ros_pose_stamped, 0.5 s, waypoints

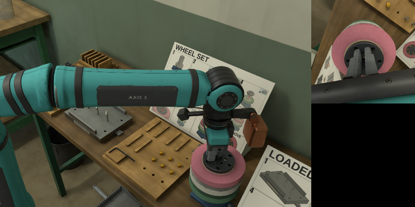R 369 -495 1007, 0 0 -100, 89 46 0, 9. Base. Camera -211 -608 1644, 70 34 -62, 44 -90 0
pose: {position: {x: 0.3689, y: -0.4949, z: 1.0075}, orientation: {x: 0.522, y: 0.853, z: 0.001, w: 0.000}}
gripper: {position: 0.0092}
base: {forward: 0.0000, left: 0.0000, turn_left: 0.000}

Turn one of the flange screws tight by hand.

pose: {position: {x: 0.3744, y: -0.4950, z: 1.0074}, orientation: {x: 0.836, y: 0.549, z: 0.002, w: -0.001}}
gripper: {position: 0.0063}
base: {forward: 0.0001, left: 0.0002, turn_left: 0.000}
